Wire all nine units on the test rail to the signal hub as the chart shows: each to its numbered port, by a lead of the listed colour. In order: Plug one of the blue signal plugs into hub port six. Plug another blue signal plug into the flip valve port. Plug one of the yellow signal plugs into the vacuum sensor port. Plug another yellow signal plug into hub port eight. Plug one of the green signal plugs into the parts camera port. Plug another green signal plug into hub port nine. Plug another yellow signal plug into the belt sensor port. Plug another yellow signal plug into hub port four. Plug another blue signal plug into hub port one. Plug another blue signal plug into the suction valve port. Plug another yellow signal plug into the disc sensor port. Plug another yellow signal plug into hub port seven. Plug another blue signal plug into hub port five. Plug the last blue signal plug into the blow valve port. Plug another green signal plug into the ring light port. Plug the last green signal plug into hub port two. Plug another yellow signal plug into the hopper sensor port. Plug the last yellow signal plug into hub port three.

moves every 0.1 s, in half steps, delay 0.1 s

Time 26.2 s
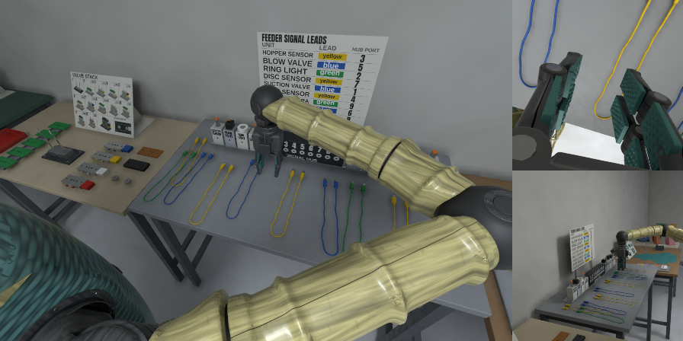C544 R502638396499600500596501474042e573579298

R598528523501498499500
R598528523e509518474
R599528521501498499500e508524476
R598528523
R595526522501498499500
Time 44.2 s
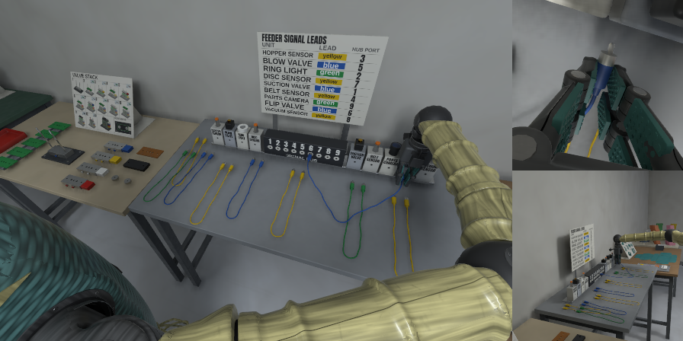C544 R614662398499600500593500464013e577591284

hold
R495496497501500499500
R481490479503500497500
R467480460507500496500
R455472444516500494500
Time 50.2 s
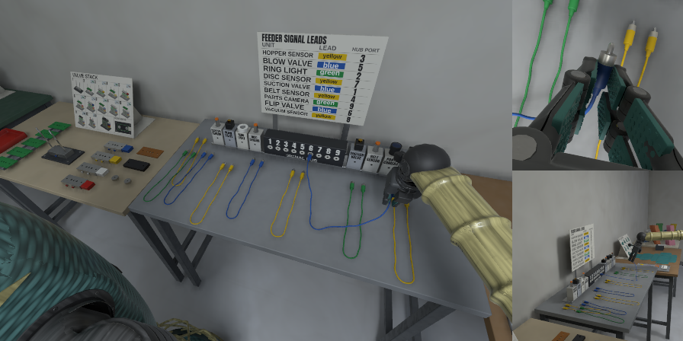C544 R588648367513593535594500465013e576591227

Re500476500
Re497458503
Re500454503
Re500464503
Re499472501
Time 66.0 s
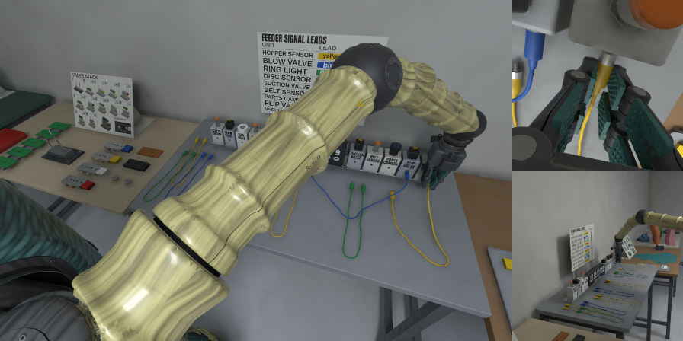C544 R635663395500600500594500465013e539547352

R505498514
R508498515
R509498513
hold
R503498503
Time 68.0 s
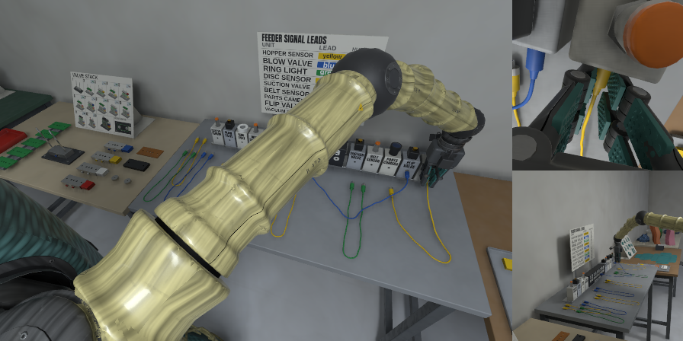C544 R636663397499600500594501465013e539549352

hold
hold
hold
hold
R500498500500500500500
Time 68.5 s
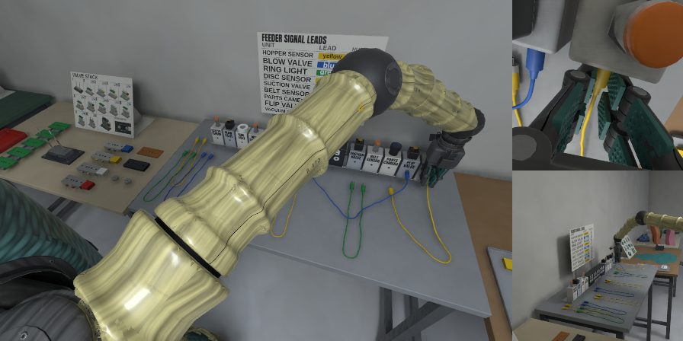C544 R636663397499600500594501465013e539549352

hold
hold
hold
R500498500500500500500
hold
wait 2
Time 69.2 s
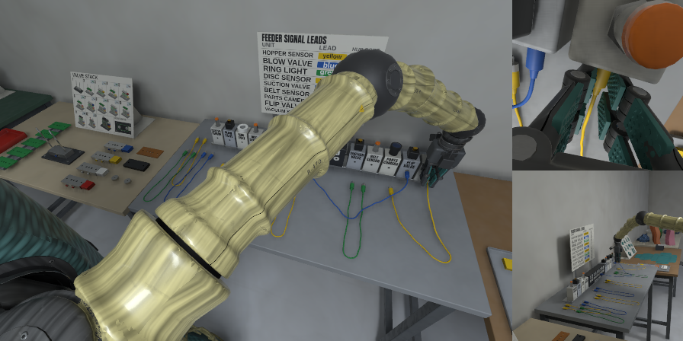C544 R636663397499600500594501466013e540549351

hold
R497498500500500500515
R497498500500500500509
hold
hold
R497486497500502497500
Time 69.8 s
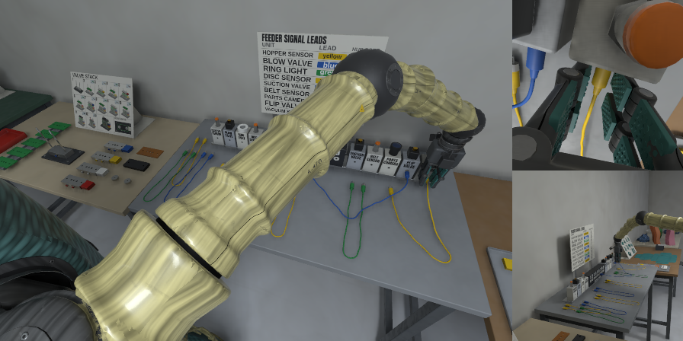C544 R636663397499600500594501466023e540549351

R495462488500504497500
R476446482499508499520
R440454481500516500500
R413470487500524500500
R403486490499526501500e429432534
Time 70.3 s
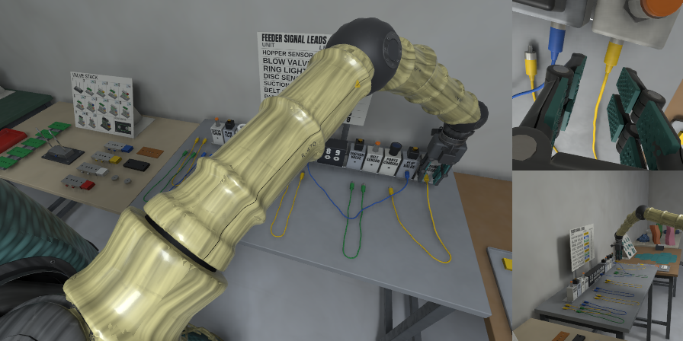C544 R630654394500600501591500460043e534536353

R410496492499524501500
R427500493499520501500
R452500494499514501500
R476500497
hold
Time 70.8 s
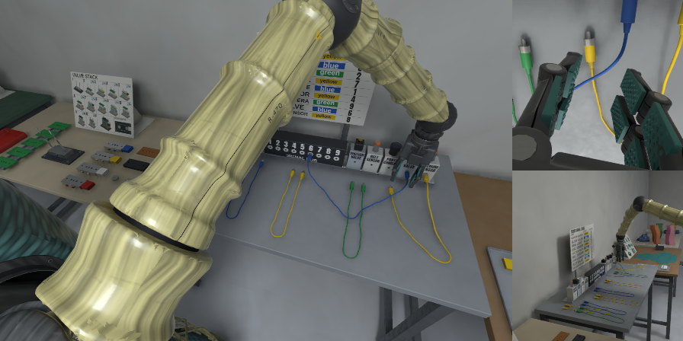C544 R609652392500600501582500442043e519522359

hold
hold
R492506515500486500485
R483514529500472500500
R481520533499468499500
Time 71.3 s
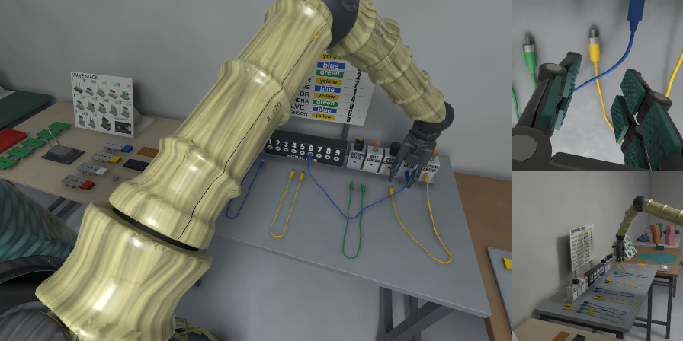C544 R608653393500600500584500445040e519522360

R484522530500468500500
R489530521500468500500
R494536508501470499500e511524501
R497544503501480499500e511528503
R500546500500494500500
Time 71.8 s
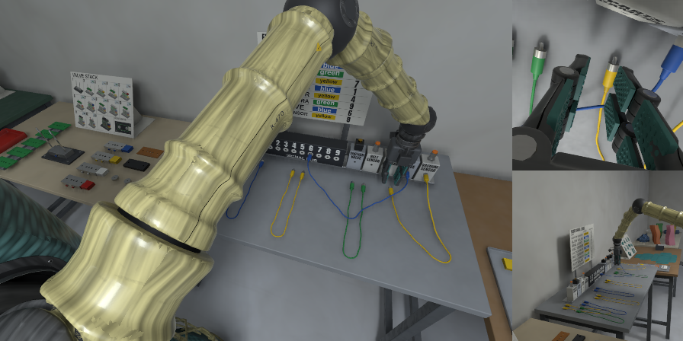C544 R605661399500600500596500473028e520527361

R502536496
R503526489
R508512482
R510502475
R511498474
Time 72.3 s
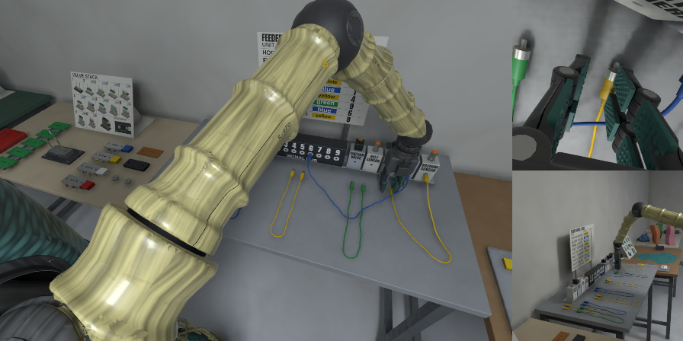C544 R606670397500600500597500475028e523532360

R513502475
R507514483
R502520493
R499514499
hold
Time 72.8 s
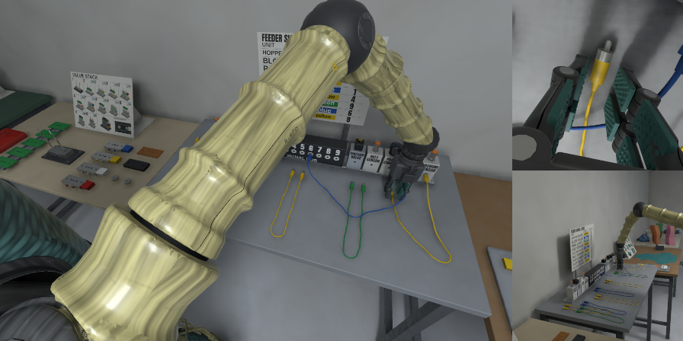C544 R608673392500600500597500475028e527533358

hold
R499498499500500500473
R500500500
hold
hold
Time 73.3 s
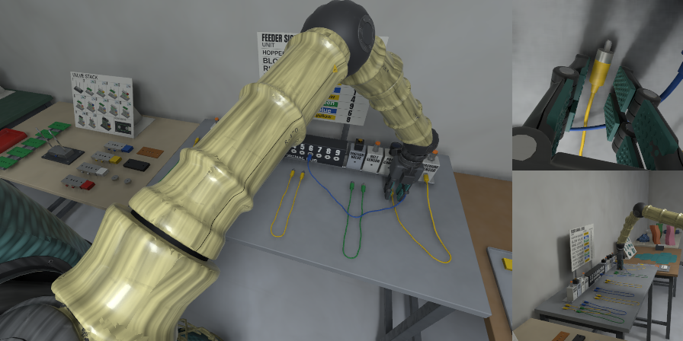C544 R608673392500600500597500475028e527534358

hold
hold
hold
hold
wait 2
R497468500
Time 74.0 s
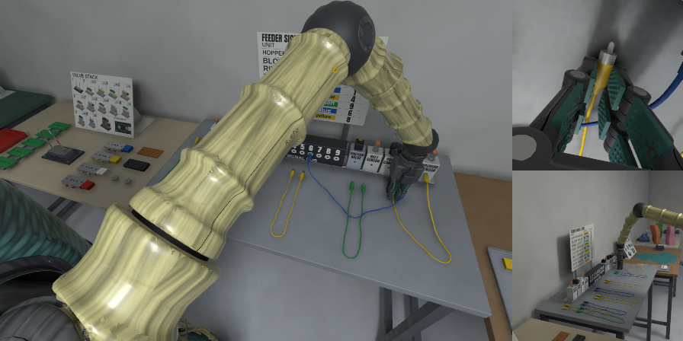C544 R609673392500600500597500475014e527534358

R494440503e480456499
R472432514500504500500e463450506
R445446528500506500500e448454517
R421470541e436464528
R407490549499504501500e431476534
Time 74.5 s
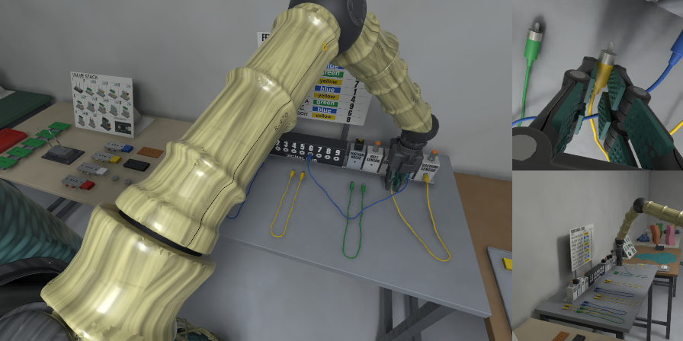C544 R603661395500600501596500473014e520523359

R401500551499506501500e429484534
R401500551500506500500e429486531
R401500551500506500500e427488530
R401500551e429490529
R402500550499504501500e429494526
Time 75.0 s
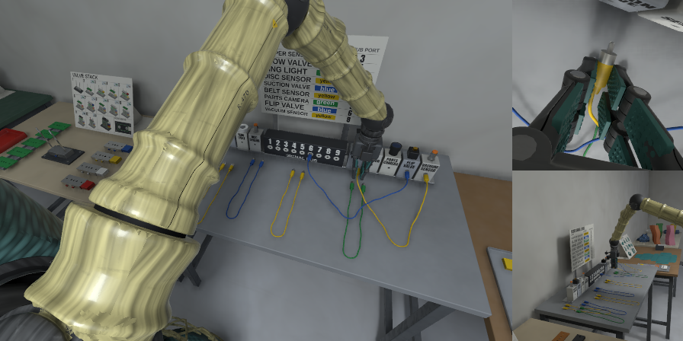C544 R577660409500600500595500468014e500518368

R410504546500506500500e432498523
R427508538e445502520
R447508528501502501500e465504515
R472506514e484504506
Re497502500
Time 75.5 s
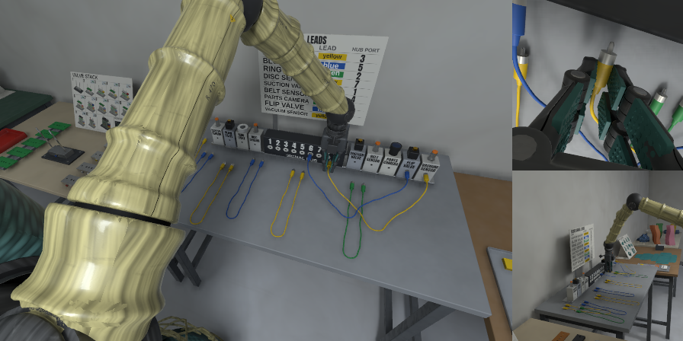C544 R555662420500600500594500465014e484518374

R500500500
hold
hold
hold
R500500503
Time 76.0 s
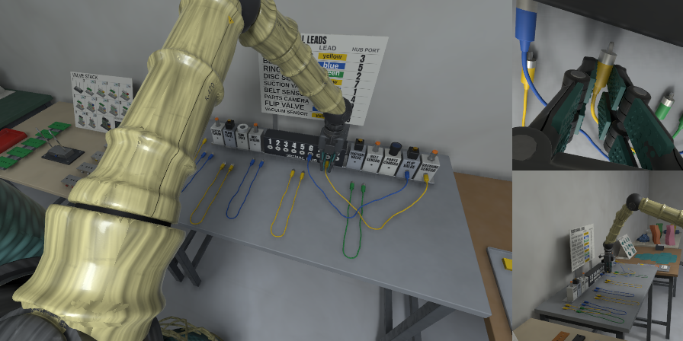C544 R554662421500600500594500465014e483518375

R501498507
R501498510
R499498511
R501500510
R504500510
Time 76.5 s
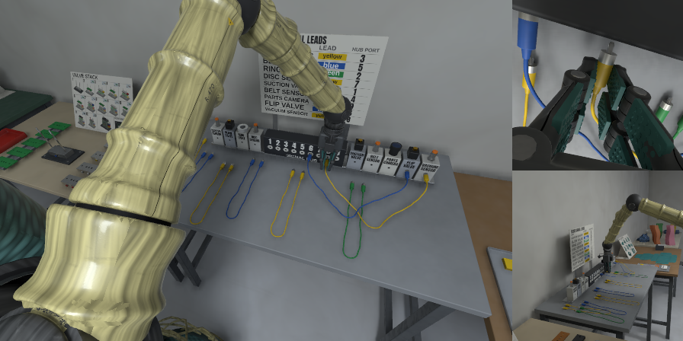C544 R554662423500600500594500465014e483519375

R504500510
R502498511
R504498513
R508498512
R508498512
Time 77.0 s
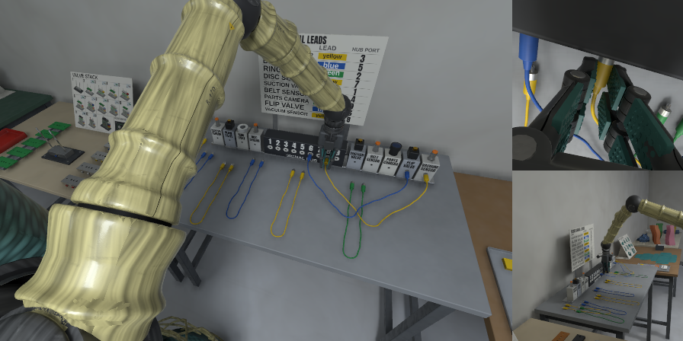C544 R555662425499600499594501465014e484521376

R508498512
R505498506
R501498499
hold
R502496496
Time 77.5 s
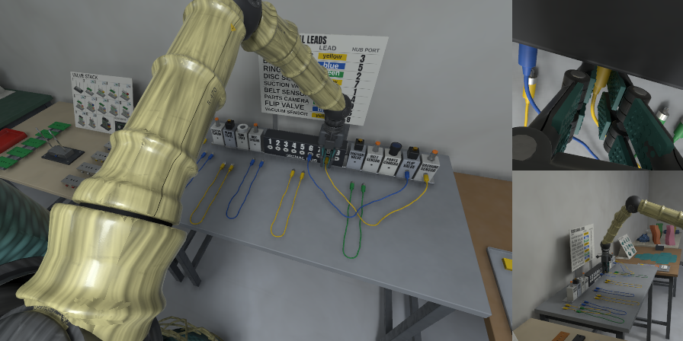C544 R555662426499600500594501465014e484522376

hold
hold
R499498499500500500500
hold
hold
hold
R500498500
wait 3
R499498499500500500514
R499498499500500500509
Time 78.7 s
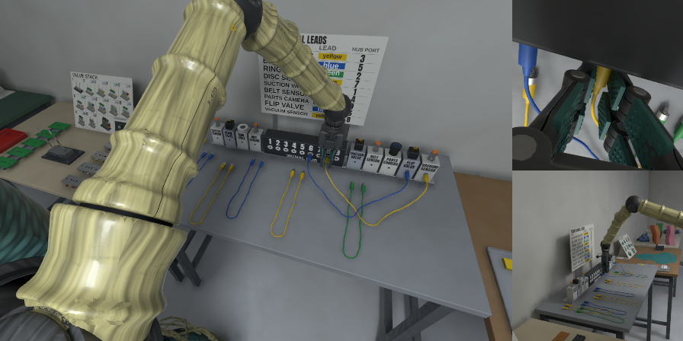C544 R555662426499600500594501465014e484522376

hold
R500500500
hold
hold
R500500500500500500505
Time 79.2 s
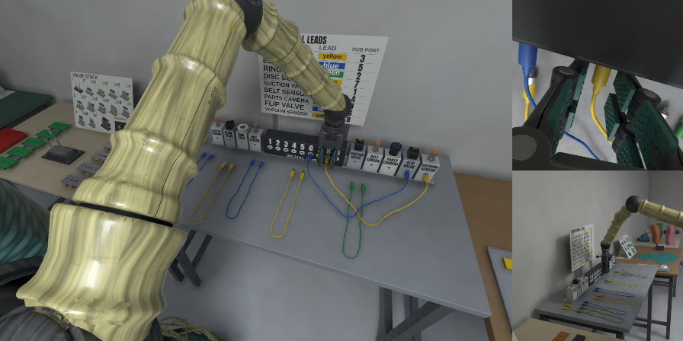C544 R555662426499600500594501465028e484521376

hold
R499496499
R501472489499502499500
R506448473499502499519
R531450454
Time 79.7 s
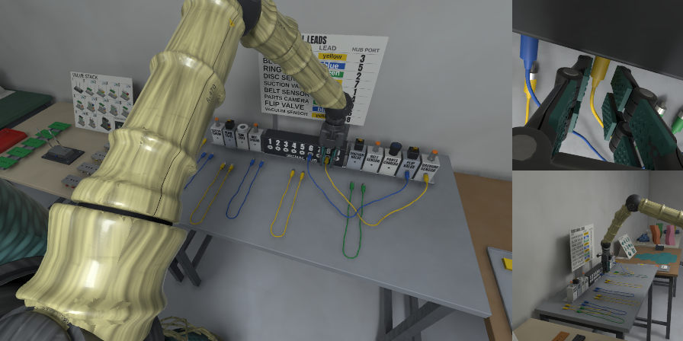C544 R556659425500600500593500464023e483520375

R559468437500498500500e540468472
R578488431e555482472
R583498434e564492472
R580500434e565498471
R576498435e563500471
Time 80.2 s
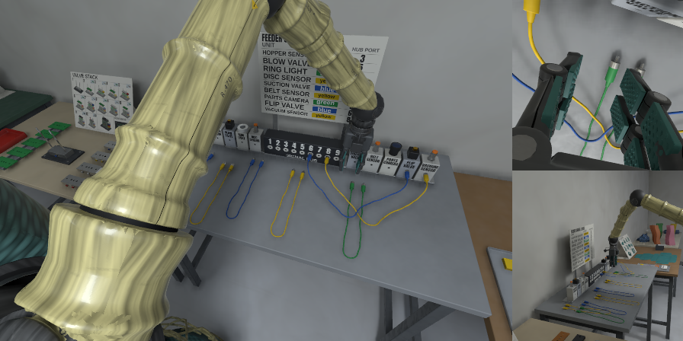C544 R574653408500600500594500465042e494512368

R565498444e552500475
R553500458e539500481
R530500476e520502490
Re506502497
hold
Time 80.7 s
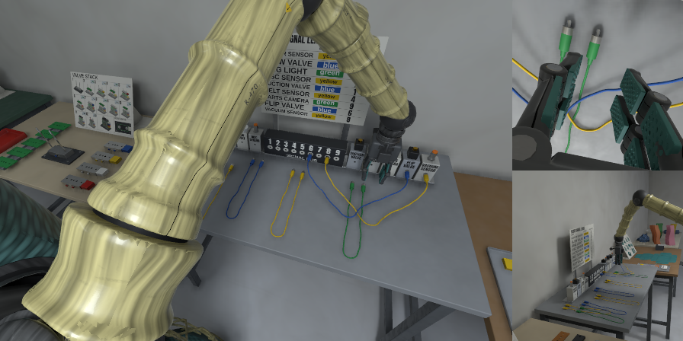C544 R587653396500600500594500465042e507512362

hold
R493530504500500500486
R487564506
R488582505e513552518
R494576503e515552516
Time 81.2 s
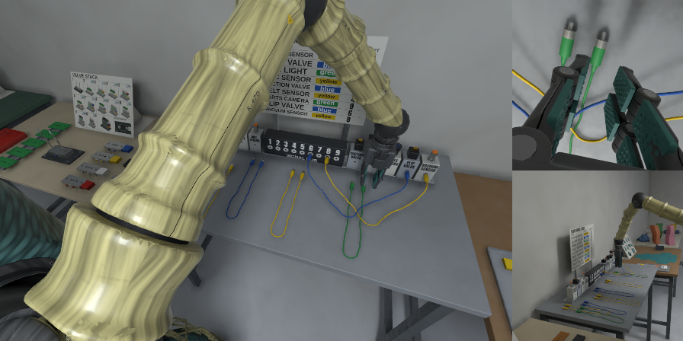C544 R585661397500600500594500465028e508516363

R497560500e515542511
R500538500e512528505
R499520499e507514502
R497506500
hold
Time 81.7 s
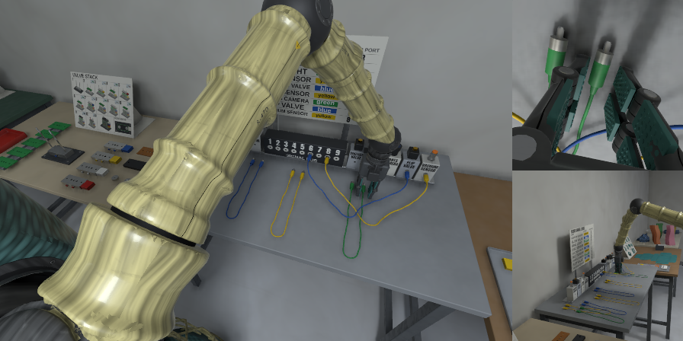C544 R585674397500600499594500465028e511526366

R499496499501500499472
hold
hold
R499500501
R501496501
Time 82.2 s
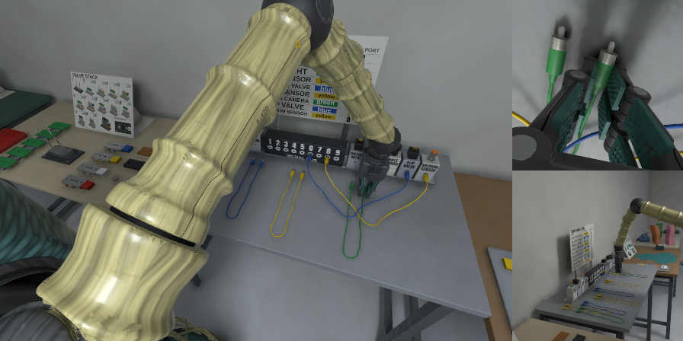C544 R585674397500600500594500465014e511525365

R507482502
R517466504
R539458508
R562462512
R571472514
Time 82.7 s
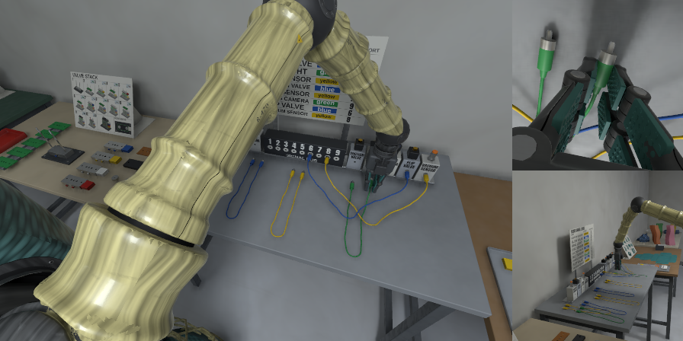C544 R591666399500600500594500465013e512523364

R569480514500502500500e529530493
R556486512e523530496
R538492509
R520496504
hold
